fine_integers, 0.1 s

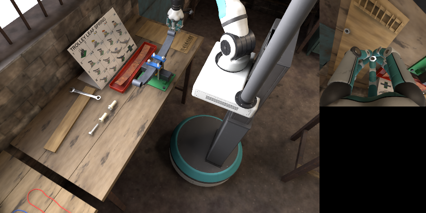R 494 -344 967, 1 0 -100, 43 90 1, 14, tips 0 -15 145, 15 -5 146, 9 12 146, -9 11 146, -14 -5 145. Base. Camera 34 795 1923, 24 -47 -85, -89 -45 0
49415,-34354,96728,6885,30602,80,1355,0,-1504,14550,1463,-525,14559,884,1217,14567,-869,1129,14552,-1360,-461,14520,0,0,0

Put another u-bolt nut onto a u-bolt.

49455,-34120,102233,6637,30751,40,33,0,-604,14050,263,-25,13859,284,117,13867,-169,229,13852,-260,-61,13819,4,-5,-2
